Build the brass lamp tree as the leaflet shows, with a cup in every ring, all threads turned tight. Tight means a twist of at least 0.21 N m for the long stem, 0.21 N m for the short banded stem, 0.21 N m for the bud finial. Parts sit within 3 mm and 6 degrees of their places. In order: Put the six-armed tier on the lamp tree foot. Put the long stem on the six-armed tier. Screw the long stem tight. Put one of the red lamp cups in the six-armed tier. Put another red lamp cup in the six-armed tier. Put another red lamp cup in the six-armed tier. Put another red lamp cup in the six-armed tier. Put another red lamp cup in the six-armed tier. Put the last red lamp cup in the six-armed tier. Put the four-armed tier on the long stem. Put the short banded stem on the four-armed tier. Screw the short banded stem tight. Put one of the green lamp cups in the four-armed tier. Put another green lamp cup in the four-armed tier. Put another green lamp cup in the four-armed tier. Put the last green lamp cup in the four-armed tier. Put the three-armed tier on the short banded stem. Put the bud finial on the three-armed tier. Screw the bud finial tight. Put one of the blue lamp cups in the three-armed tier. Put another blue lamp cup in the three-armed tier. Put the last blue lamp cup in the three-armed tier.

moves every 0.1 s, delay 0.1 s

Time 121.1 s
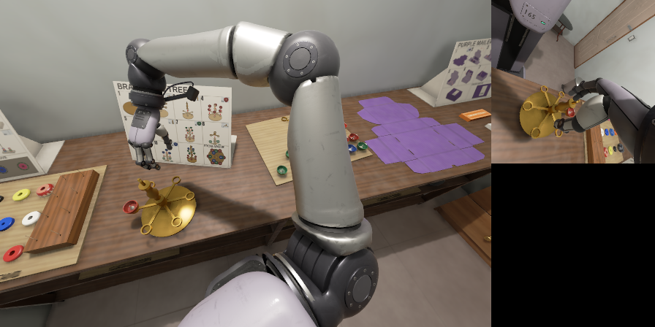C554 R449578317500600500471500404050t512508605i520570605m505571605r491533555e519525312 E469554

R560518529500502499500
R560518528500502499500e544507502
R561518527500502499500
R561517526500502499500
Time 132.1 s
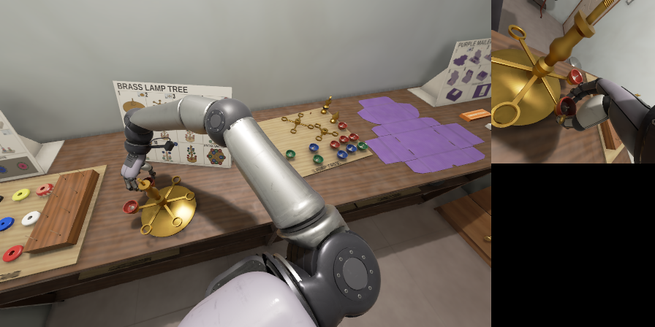C554 R417615319500600500452500412033t513515605i521560605m505561605r491536547e490549313 E469554

R500493499t500499500i500501500m500501500
R501486500t500498500i500502500m500502500
R506476503t500497500i500503500m500503500
R514468508t500496500i500504500m500504500
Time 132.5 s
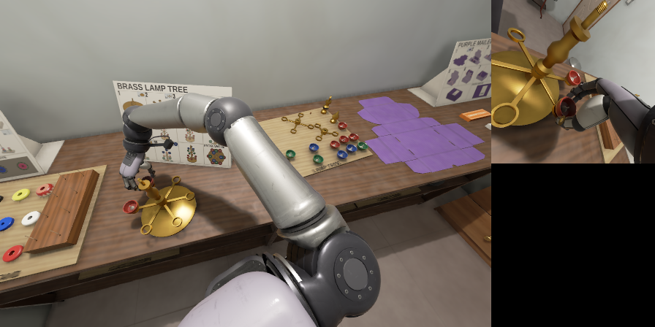C554 R418613319500600500452500412037t513513605i521562605m505563605r491536547e491549313 E469554

R527469519t500495500i500508500m500507500r500499504
R540476528
R550485535r500499504
R555491536i499502500r500499504
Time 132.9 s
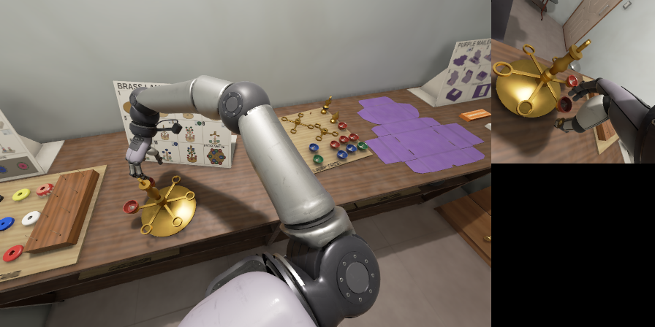C554 R427603326500600500452500412049t513508605i521570605m505570605r491535550e498543315 E469554

R558493532500500500500r500499504
R560494527
R562494521r500500502
R563494517r500500501
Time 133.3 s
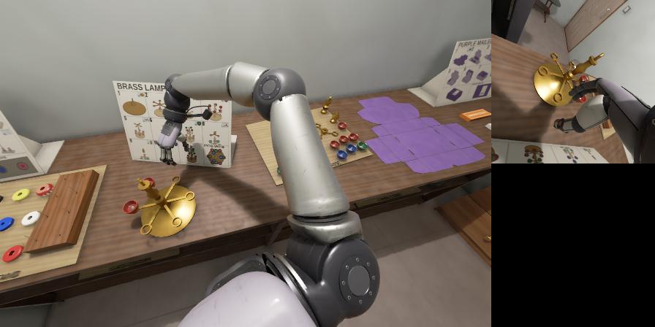C554 R447601337500600500452500412050t513508605i520571605m505570605r491534555e513539320 E469554

R564494512
R565494509
R566494505
R564494503
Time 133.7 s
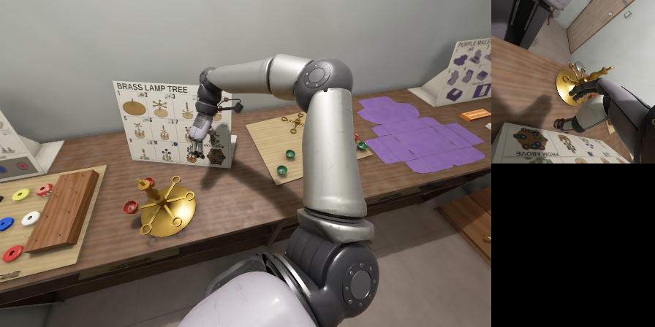C554 R469599342499600500452500412050t513507605i520571605m505570605r491534555e530536320 E469554

R557495500
R546496499
R528497499
R513498499
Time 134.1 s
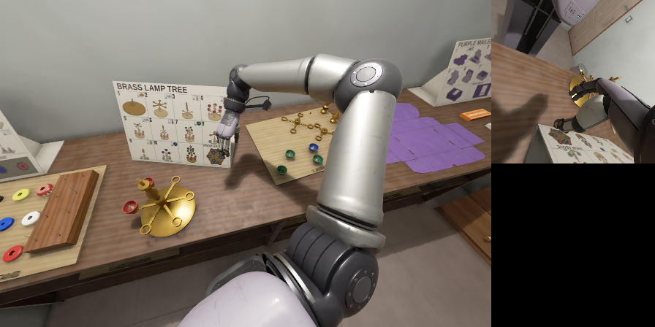C554 R487598343499600500452500412050t513507605i520571605m505570605r491534555e547535317 E469554

hold
hold
hold
B499496500
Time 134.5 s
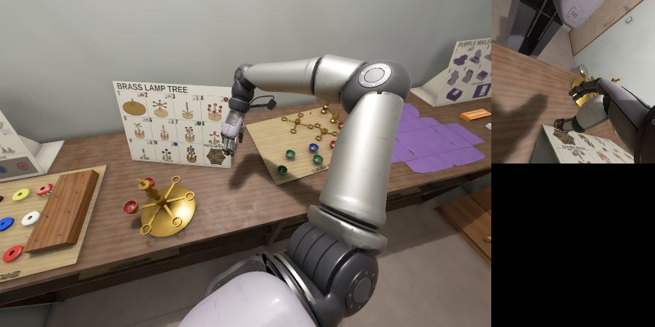C554 R489598343500600500452500412050t513507605i520571605m505570605r491534555e550535316 E469554

B495485500
B491470500
R504500500 B487458500
B485450500
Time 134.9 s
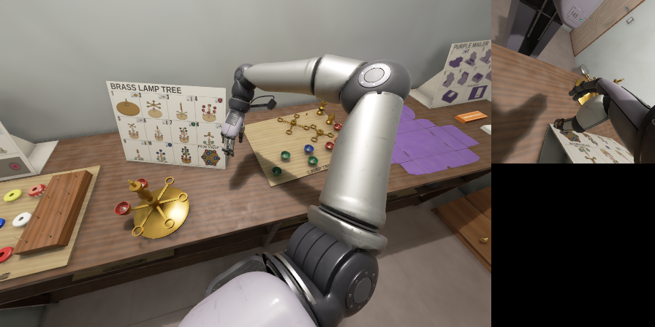C554 R490598343500600500452500412050t513507605i520571605m505570605r491534555e549535316 E469554

B484449500
B486454500
B489465500
B494480500
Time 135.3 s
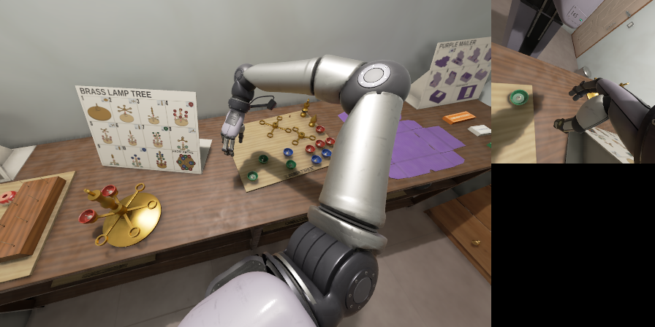C554 R489598343500600500452500412050t513507605i520571605m505570605r491534555e546535316 E469554

hold
hold
hold
hold
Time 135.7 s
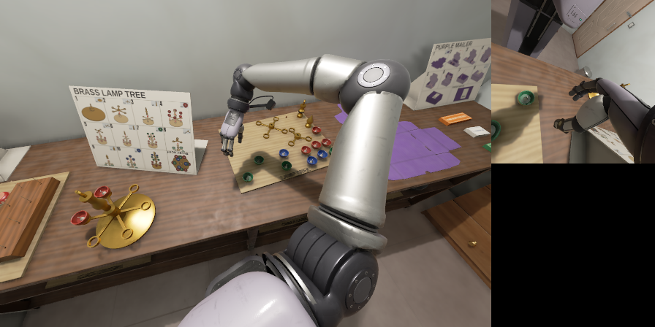C554 R489598343500600500452500412050t513507605i520571605m505570605r491534555e550535316 E469554

hold
hold
hold
R512502503
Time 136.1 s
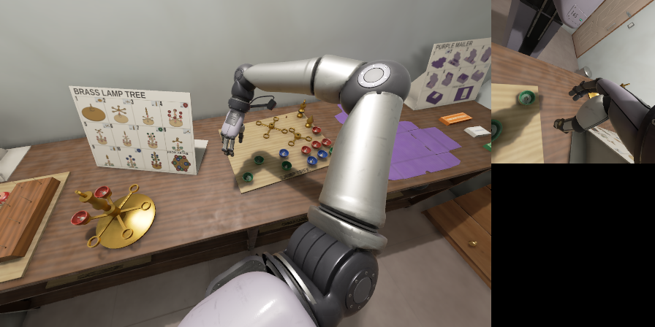C554 R489598343500600500452500412050t513507605i520571605m505570605r491534555e549535316 E469554

R527506508
R544510514
R553512517
R558514518
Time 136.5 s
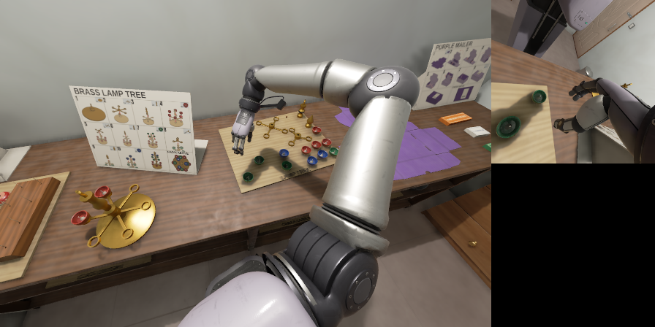C554 R499600346500600500452500412050t513507605i520571605m505570605r491534555e554537316 E469554

R559514518
R560515518
R560514519
R560514519
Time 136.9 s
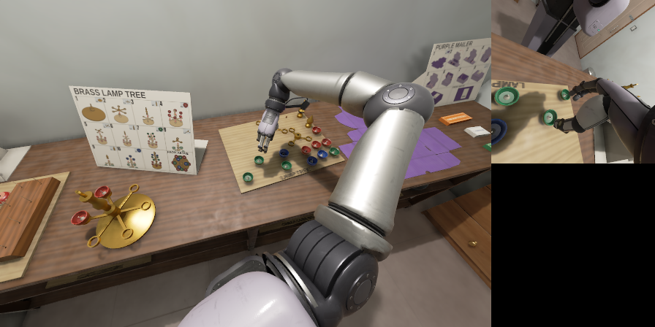C554 R519605353499600500452500412050t513507605i520571605m505570605r491534555e563543314 E469554

R560514519
R560515519
R559516519
R559518518
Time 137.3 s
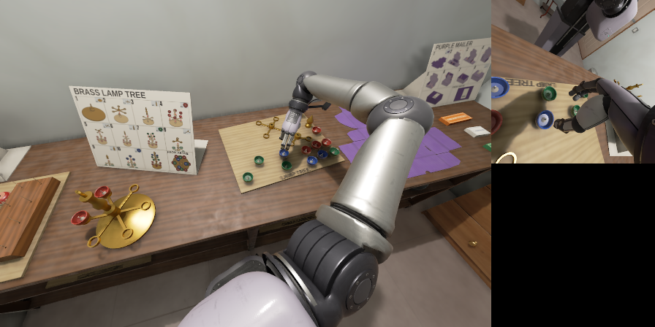C554 R540611360499600500452500412050t513507605i520571605m505570605r491534555e568548314 E469554

R556519518
R546521514
R533521510
R518515506
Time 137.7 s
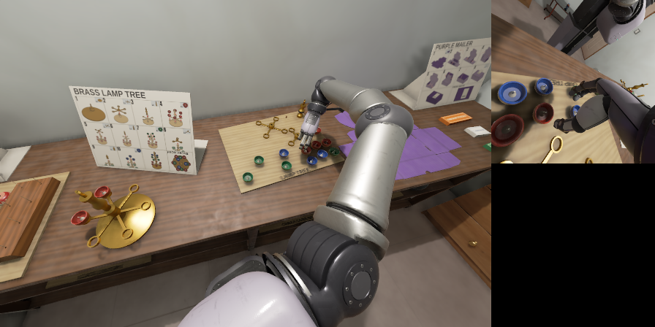C554 R558618366499600500452499412050t513507605i520571605m505570605r491534555e566554317 E469554

hold
hold
R500500499
hold
hold
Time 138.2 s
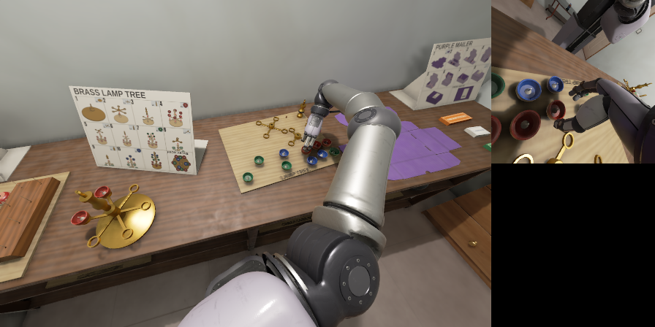C554 R561621367500600500452500412050t513507605i520571605m505570605r491534555e564558319 E469554

R499499499
hold
R498499499
R498499499
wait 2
